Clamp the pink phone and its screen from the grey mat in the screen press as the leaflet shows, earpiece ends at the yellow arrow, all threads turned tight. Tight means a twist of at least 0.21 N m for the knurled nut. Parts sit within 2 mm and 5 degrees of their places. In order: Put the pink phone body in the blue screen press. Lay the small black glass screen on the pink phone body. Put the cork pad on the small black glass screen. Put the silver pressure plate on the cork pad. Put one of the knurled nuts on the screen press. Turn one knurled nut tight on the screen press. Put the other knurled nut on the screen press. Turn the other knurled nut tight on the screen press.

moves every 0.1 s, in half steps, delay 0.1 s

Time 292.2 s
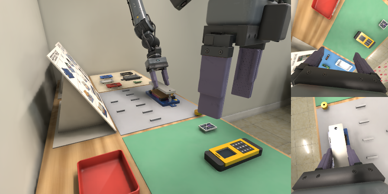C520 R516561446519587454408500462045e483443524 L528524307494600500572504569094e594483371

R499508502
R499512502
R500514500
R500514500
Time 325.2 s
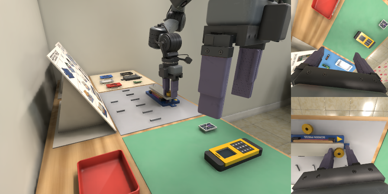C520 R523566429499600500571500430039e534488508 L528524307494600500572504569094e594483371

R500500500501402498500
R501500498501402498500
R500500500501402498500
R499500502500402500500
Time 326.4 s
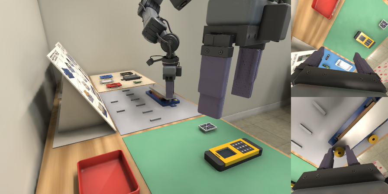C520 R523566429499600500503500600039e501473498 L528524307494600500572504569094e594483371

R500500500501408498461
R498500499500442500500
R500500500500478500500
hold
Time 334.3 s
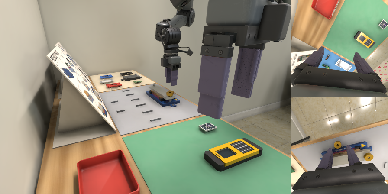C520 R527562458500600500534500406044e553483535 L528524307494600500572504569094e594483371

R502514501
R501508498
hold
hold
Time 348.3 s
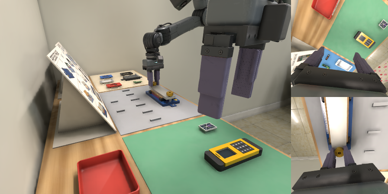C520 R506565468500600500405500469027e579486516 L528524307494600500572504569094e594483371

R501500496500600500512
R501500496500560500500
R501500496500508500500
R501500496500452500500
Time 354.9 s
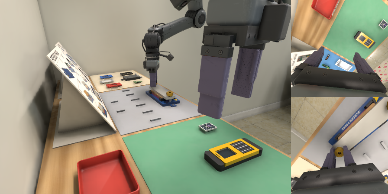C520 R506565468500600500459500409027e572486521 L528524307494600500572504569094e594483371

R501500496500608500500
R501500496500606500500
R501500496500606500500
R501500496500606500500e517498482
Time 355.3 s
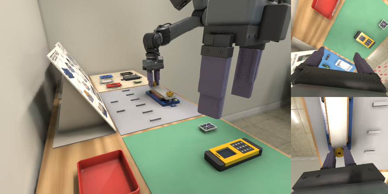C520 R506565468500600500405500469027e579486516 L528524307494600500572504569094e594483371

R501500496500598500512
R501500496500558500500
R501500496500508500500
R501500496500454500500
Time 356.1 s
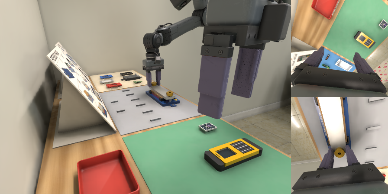C520 R507565467500600500418500443039e576486518 L528524307494600500572504569094e594483371

R499498502500394500500
R498500499500394500500
R498500499498394499500
R500500500498394499500e450502520
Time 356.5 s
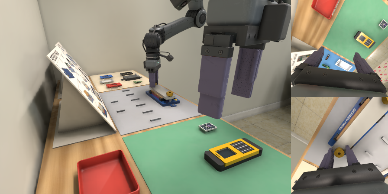C520 R506565467500600500487500401039e568486523 L528524307494600500572504569094e594483371

R500500500500396500500
R500500500500396500500
R500500500499396497500
R500500500501394498500
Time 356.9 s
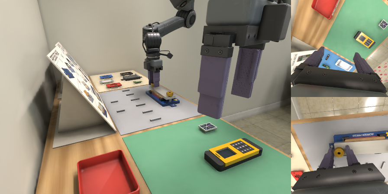C520 R507565467500600500564500423039e553485531 L528524307494600500572504569094e594483371

R498500499500396500500
R500502500498396499500
R500502500499394497500
R500500500500396500500
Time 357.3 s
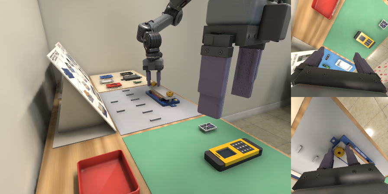C520 R506565467500600500600500495039e536479537 L528524307494600500572504569094e594483371

R500498500500396500500
R502500501500394500500
R500500500500394500500
R500500500500394500500
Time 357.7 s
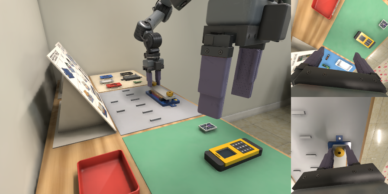C520 R507565467500600500572500570039e522473539 L528524307494600500572504569094e594483371

R498500499498394499500
R500500500499396497500
R499500502500396500500
R500500500500394500500
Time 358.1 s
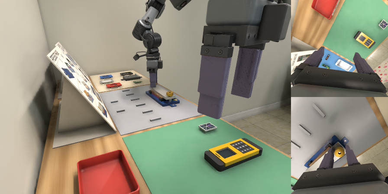C520 R506565467500600500498500600039e513468539 L528524307494600500572504569094e594483371

R500498500500394500500
R500498500500394500500
R500500500500394500500
R500500500498394499500e480486494
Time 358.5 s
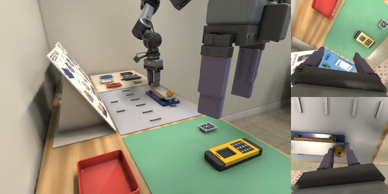C520 R507565467500600500425500566039e506464537 L528524307494600500572504569094e594483371

R500500500498402499461
R500500500500438500500 L500500500
R500500500500476500500
hold
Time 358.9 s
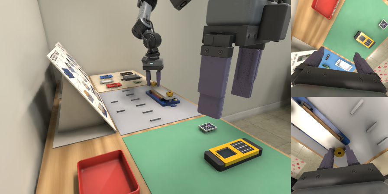C520 R507565467500600500403500523031e503462536 L528524307494600500572504569094e594483371

hold
hold
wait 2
R500500500500546500500
R500500500500592500500
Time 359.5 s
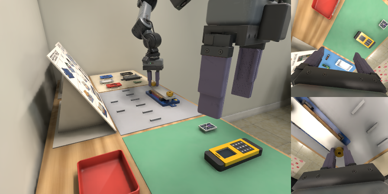C520 R506565467500600499404500528027e504462537 L528524307494600500572504569094e594483371

R500500500500606500500
R500500500500606500500
R500500500500606500500
R500500500500606500500
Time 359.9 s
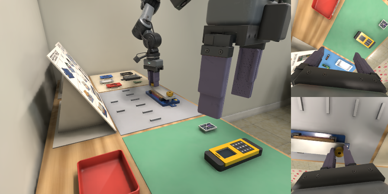C520 R506565467500600500454500589027e510466538 L528524307494600500572504569094e594483371

R500500500500608500500
R500500500500608500500
R500500500500606500500e543526500
R501500498500606500500
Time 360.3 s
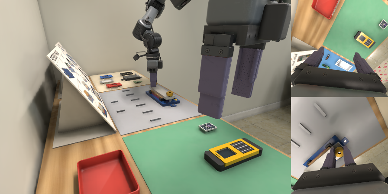C520 R506565467500600500535500594027e518471539 L528524307494600500572504569094e594483371

R501500498500606500500
R501500498500606500500
R501500498500606500500
R501500498500608500500
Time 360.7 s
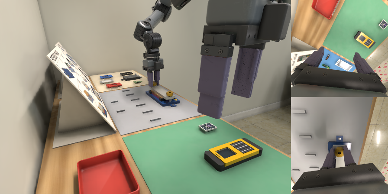C520 R506565467500600500593500538027e529476539 L528524307494600500572504569094e594483371

R501500498500608500500
R501500498500606500500e573528477
R501500498500606500500
R501500498500606500500
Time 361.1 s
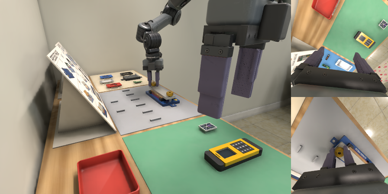C520 R506565467500600500590500457027e545482534 L528524307494600500572504569094e594483371

R499500497500606500500
R499500497500606500500
R501500496500608500500
R501500496500606500500
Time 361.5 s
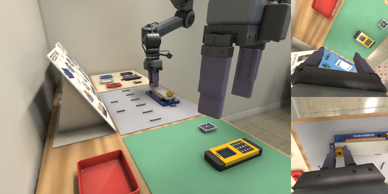C520 R506565468500600500529500404027e562486526 L528524307494600500572504569094e594483371

R502500497500606500500
R502500497500606500500
R501500496500606500500
R501500496500608500500
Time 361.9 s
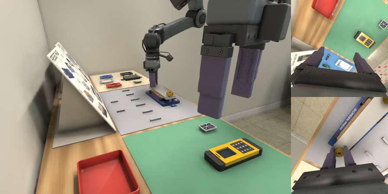C520 R506565468500600500449500414027e574486520 L528524307494600500572504569094e594483371

R501500496500606500500e526498479
R501500496500606500500
R501500496500606500500
R501500496500598500512
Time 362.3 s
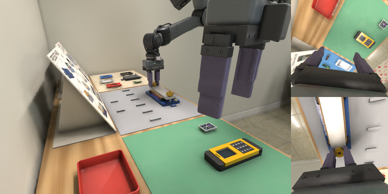C520 R506566468500600500402500479027e579486515 L528524307494600500572504569094e594483371

R501500496500558500500
R501500496500510500500
R501500496500454500500
R501500496500412500500e480502523
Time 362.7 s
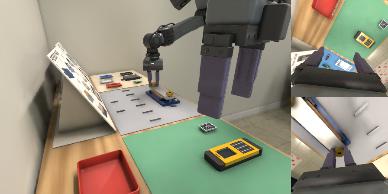C520 R506566468500600500400500508027e580485514 L528524307494600500572504569094e594483371

R501500496500396500500
R501500496500392500500
R501500496500392500500
R500500500500394500500e461504522
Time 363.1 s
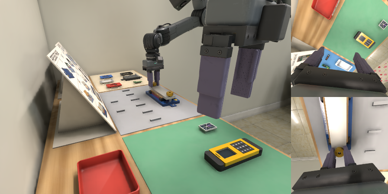C520 R507566467500600500425500434038e575486519 L528524307494600500572504569094e594483371

R498500503500396500500
R496500502500396500500
R498500499498394499500
R501500498498394499500e438496528
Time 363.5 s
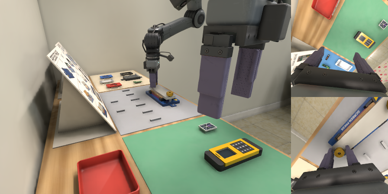C520 R506566467500600500498500400039e564486525 L528524307494600500572504569094e594483371

R500500500500396500500
R498500503501396498500
R500500500501396498500
R501500498500396500500
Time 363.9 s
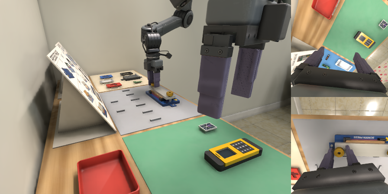C520 R506565467500600500572500430039e547483533 L528524307494600500572504569094e594483371

R499502502500394500500
R499500502498394499500
R500500500498396499500
R500500500500396500500
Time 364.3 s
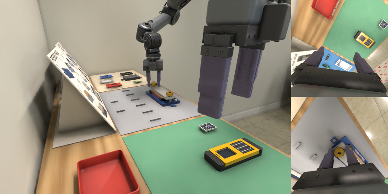C520 R506565467500600500600500505039e531477539 L528524307494600500572504569094e594483371

R500500500500394500500
R500500500501394498500
R500500500501396498500
R499500497498394499500
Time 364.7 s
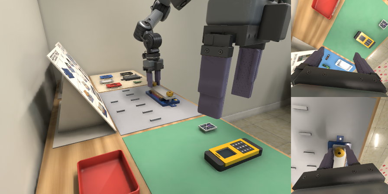C520 R506566467500600500564500577039e519472539 L528524307494600500572504569094e594483371

R500500500498394499500
R499498502500394500500
R500498500500394500500
R501500498500394500500
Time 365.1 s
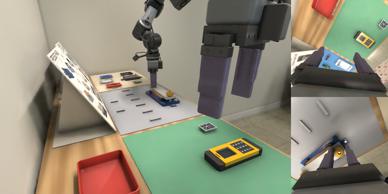C520 R506565467500600500487500599039e510467538 L528524307494600500572504569094e594483371

R500500500498396499500
R500500500498396499500
R500500500500394500500
R500500500500400500461
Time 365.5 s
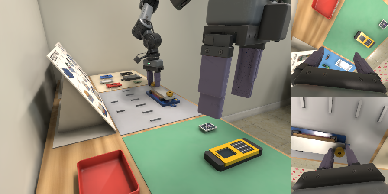C520 R507566467500600500419500558039e503463536 L528524307494600500572504569094e594483371

R500500500500438500500
R499500502500476500500
R500500500
hold
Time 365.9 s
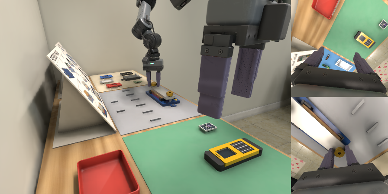C520 R506566467500600500403500522027e501461536 L528524307494600500572504569094e594483371

hold
hold
hold
R500500500500546500500e517510507
R500500500500590500500
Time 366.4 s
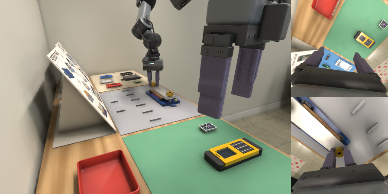C520 R506566467500600500407500537027e503462536 L528524307494600500572504569094e594483371

R500500500500604500500
R500500500500604500500
R500500500500604500500
R500500500500604500500
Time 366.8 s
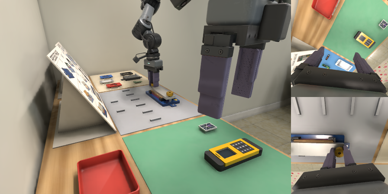C520 R506566467500600500462500592027e509466538 L528524307494600500572504569094e594483371

R500500500500604500500
R500500500500606500500
R501500498500606500500
R501500498500604500500e545526502
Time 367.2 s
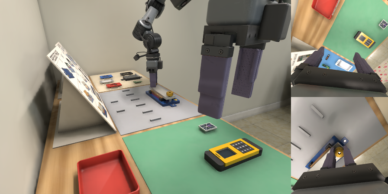C520 R506566467500600500542500591027e516470539 L528524307494600500572504569094e594483371

R501500498500604500500
R501500498500604500500
R501500498500604500500
R501500498500604500500
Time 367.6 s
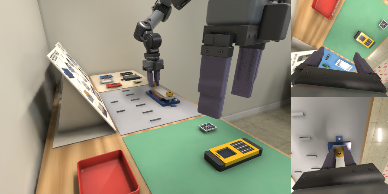C520 R506566467500600500595500533027e527475539 L528524307494600500572504569094e594483371

R501500498500604500500
R501500498500604500500
R501500498500606500500e575528476
R501500498500606500500
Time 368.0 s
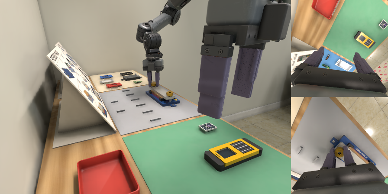C520 R506566467500600500589500454027e542481536 L528524307494600500572504569094e594483371

R499500497500604500500
R499500497500604500500
R499500497500604500500
R499500497500602500500
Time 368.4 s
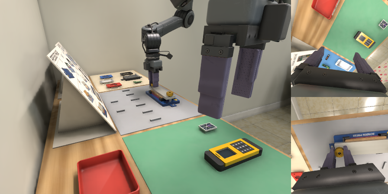C520 R506566468500600500527500404027e559486528 L528524307494600500572504569094e594483371

R501500498500588500500
R501500498500574500500
R502500497500568500500
R501500496500566500500
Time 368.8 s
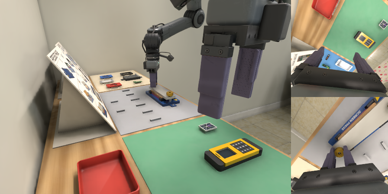C520 R506566468500600500466500406027e569486523 L528524307494600500572504569094e594483371

R501500496500566500500
R501500496500566500500
R502500497500566500500
R502500497500568500500e516500487
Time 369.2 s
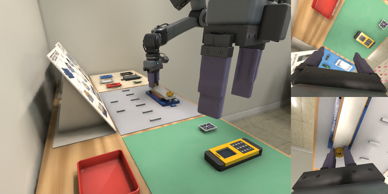C520 R506566468500600500424500435027e575486519 L528524307494600500572504569094e594483371

R501500496500568500500
R501500496500562500500
R501500496500538500500
hold
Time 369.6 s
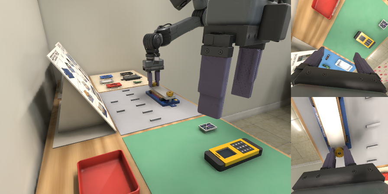C520 R506566468500600500404500472027e578486517 L528524307494600500572504569094e594483371

hold
R502500497500520500500
R502500497500540500500
R499500497500548500500
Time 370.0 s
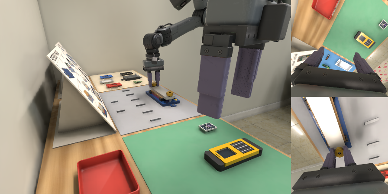C520 R506566468500600500401500486027e579486516 L528524307494600500572504569094e594483371

R501500498500544500500
R501500498500530500500
hold
R501500498
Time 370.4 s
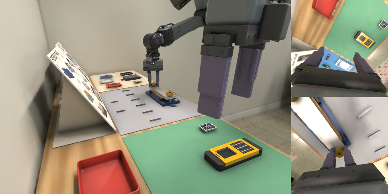C520 R506566468500600500400500506027e580486514 L528524307494600500572504569094e594483371

hold
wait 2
R501500498498522499500
R501500498498542499500
R501500498500550500500
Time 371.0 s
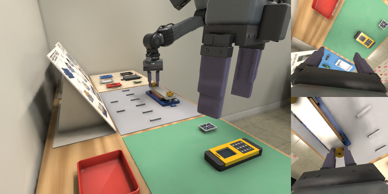C520 R506566467500600499401500516028e581486512 L528524307494600500572504569094e594483371

R502500501501546498500
R502500501501530498500
hold
hold
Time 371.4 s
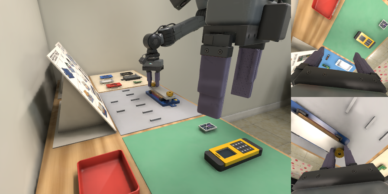C520 R506566467500600500409500541029e582486511 L528524307494600500572504569094e594483371

R503500499500502500515
hold
hold
hold
hold
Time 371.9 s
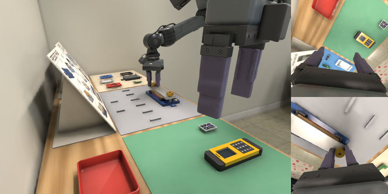C520 R507566467500600499409501541044e582486511 L528524307494600500572504569094e594483371

hold
R499498502
R500490500500496500500
R500480500500494500500
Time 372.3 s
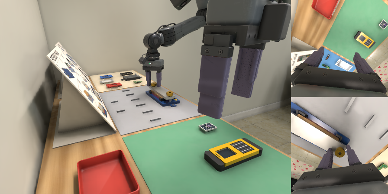C520 R507565467500600500409500541044e582486511 L528524307494600500572504569094e594483371

R500460500500488500500
R500442500500484500540
R501434503498480506540
R505432506497478512540
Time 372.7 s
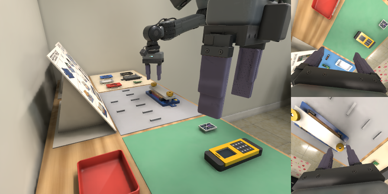C520 R506553467498600499404498529045e583484516 L528524307494600500572504569094e594483371

R510438510495480518540
R513448509490482525535
R515456510489484527500e530452581
R517460511486484527500e514444594
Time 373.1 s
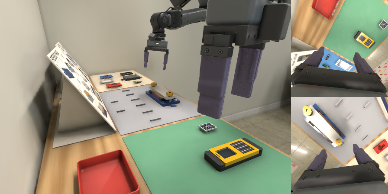C520 R509541470481598492403483516084e589476531 L528524307494600500572504569094e594483371

R515462510486484527500e504440597
R516464508486484524500e501438583
R515468506488486521500
R511474505492488516500
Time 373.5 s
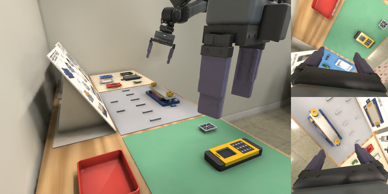C520 R512533471467592480406467508094e590466547 L528524307494600500572504569094e594483371

R508484503494492513500
R504492501496496507500
R502496501498498503500
R499496502
